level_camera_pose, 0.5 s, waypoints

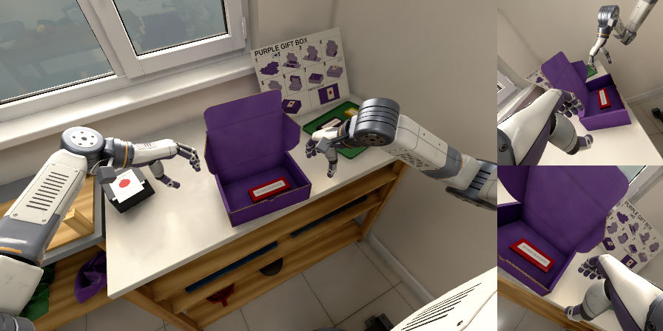R 159 468 441, 0 100 0, -41 0 91, 72, tips 15 4 125, 21 90 125, 4 90 126, -13 91 122, -27 93 108. L -200 422 384, 33 94 3, -75 29 -59, 50, tips 16 -14 124, 21 -79 125, 4 -79 125, -12 -80 122, -28 -82 109. Base. Camera 1440, -7 72 69, 100 9 0
R540617360500600500459500591072t500500500i500500500m500500500r500500500l500500500 L450606346533594503425529441050t500500500i500500500m500500500r500500500l500500500 B500500500

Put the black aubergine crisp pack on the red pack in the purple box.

R556621391500600500451500587072t501499500i500501500 L446602348537593493416530455050l500500499
